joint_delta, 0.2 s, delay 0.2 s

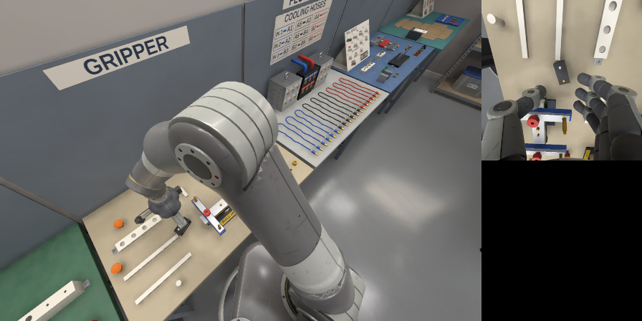R joints -63 32 7 112 -18 44 10, 240 467 992, 0 -1 -100, 59 81 -1, 55, tips 0 -42 176, 30 37 178, 0 36 178, -30 36 178. Torso joints 865. Base. Camera 12 170 1725, 59 10 -80, 17 -99 0

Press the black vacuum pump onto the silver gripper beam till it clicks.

R521582528497462410396496t500504500i500499500m500500500r500500500 B500500500
